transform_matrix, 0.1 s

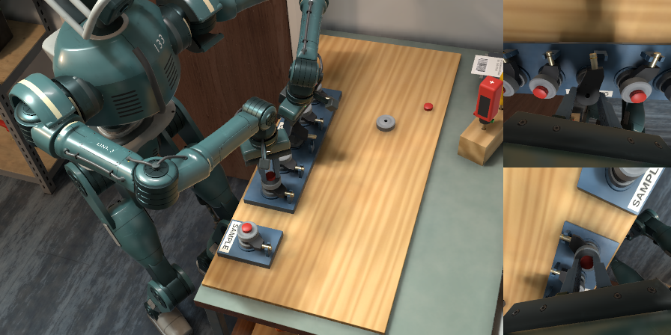R 343 127 95, 1 1 -100, -52 -85 -1, 23. L 274 282 94, -26 -4 -97, 18 -98 -1, 38. Base. Camera 1190 -576 1390, -52 40 -75, 71 69 -12
right matrix: 0.852 -0.524 0.007 0.343 -0.524 -0.852 0.005 0.127 0.003 -0.008 -1.000 0.095; gripper: 0.023
left matrix: 0.948 0.184 -0.258 0.274 0.179 -0.983 -0.040 0.282 -0.261 -0.008 -0.965 0.094; gripper: 0.038
base: 0.000 0.000 0.000

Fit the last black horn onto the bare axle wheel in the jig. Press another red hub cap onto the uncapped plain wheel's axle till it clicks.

right matrix: 0.852 -0.524 0.004 0.343 -0.524 -0.852 0.003 0.126 0.002 -0.005 -1.000 0.081; gripper: 0.000
left matrix: 0.949 0.183 -0.258 0.275 0.179 -0.983 -0.041 0.283 -0.261 -0.007 -0.965 0.094; gripper: 0.030
